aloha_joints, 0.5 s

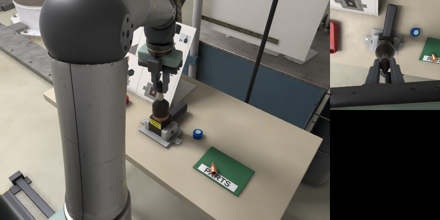R joints -16 7 11 109 -2 64 11, 421 185 190, 0 0 -100, 28 -96 0, 19. Torso joints 410. Camera -49 -219 674, 57 47 -68, 64 -77 0
[-0.272, 0.116, 0.196, 1.900, -0.029, 1.125, 0.197, 0.17, 0.410]

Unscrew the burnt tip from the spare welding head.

[-0.194, 0.112, 0.277, 1.906, -0.032, 1.123, -0.982, 0.00, 0.410]
